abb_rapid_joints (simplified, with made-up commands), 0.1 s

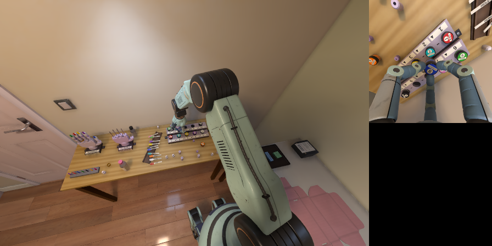R joints -6 45 88 -2 33 -6, 558 63 800, 9 1 -100, 97 23 9, 24, tips 0 -20 146, 19 11 146, -17 9 146. Torso joints 262. Base. Camera 46 187 1506, 61 -19 -77, -30 -95 0
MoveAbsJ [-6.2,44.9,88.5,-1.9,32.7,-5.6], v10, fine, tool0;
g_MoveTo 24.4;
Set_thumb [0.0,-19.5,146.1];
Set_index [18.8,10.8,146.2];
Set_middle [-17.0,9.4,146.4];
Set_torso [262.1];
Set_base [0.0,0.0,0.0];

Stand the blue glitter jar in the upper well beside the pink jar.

MoveAbsJ [-3.3,47.2,83.9,-2.1,33.2,3.3], v300, fine, tool0;
g_MoveTo 9.6;
Set_thumb [0.0,-14.3,144.0];
Set_index [11.8,6.8,143.1];
Set_middle [-9.8,5.1,143.3];
Set_base [-0.2,-0.1,0.0];
